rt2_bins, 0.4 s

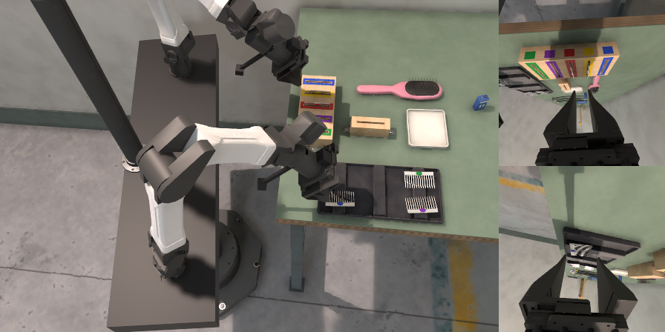R 430 -139 56, 67 -12 -73, 9 99 -9, 56. L 390 153 122, 70 -7 -71, 11 99 1, 22. Camera 319 -657 1085, -6 50 -86, 100 -3 -9

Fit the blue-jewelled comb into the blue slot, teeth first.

0 133 122 108 134 130 126 65 128 128 128 128 128 128 181
